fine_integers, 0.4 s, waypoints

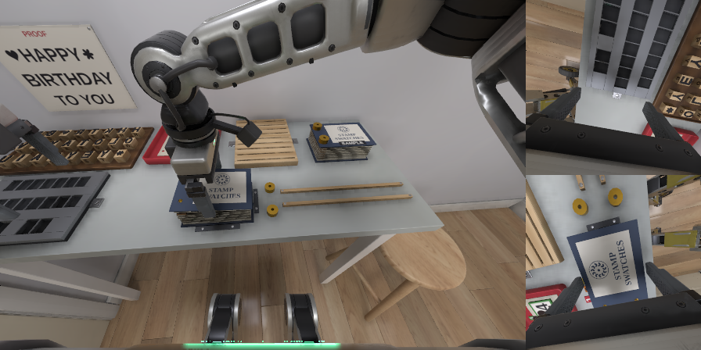R 335 100 65, 0 0 -100, -100 -7 0, 110. L 313 404 100, 0 0 -100, 100 7 0, 110. Base. Head 0 49. Camera 118 0 342, 66 0 -75, 0 -100 0
33464,9979,6525,22920,-21470,-32,11000,31350,40399,9963,-21397,-22990,-8,10968,0,0,0,-12,8484

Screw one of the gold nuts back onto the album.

33124,14386,7485,22925,-21473,-35,11000,31341,40406,9965,-21401,-22990,-9,10968,-1,-5,-2,-39,8472
